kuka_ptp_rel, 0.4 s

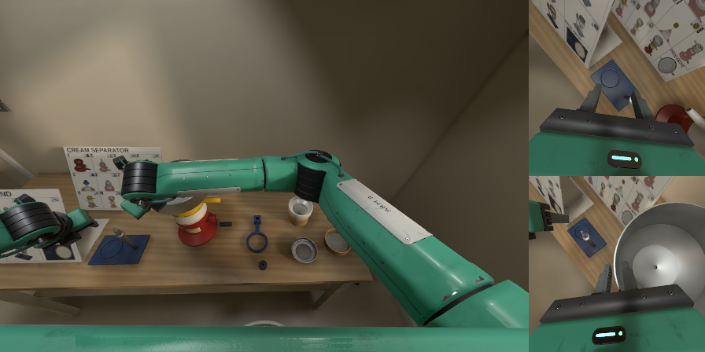R joints 78 -17 -88 83 -127 72 41, 467 347 297, 33 43 -84, 87 -49 9, 20. L joints 51 99 -78 126 -135 59 89, 419 572 223, 38 33 -86, 68 -73 2, 56. Torso joints 751. Base. Camera 135 5 763, 70 0 -72, 1 -100 0

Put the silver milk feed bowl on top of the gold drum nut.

R: PTP_REL {A1 3.78, A2 0.04, A3 3.91, A4 1.43, A5 3.28, A6 3.76, A7 -0.02}
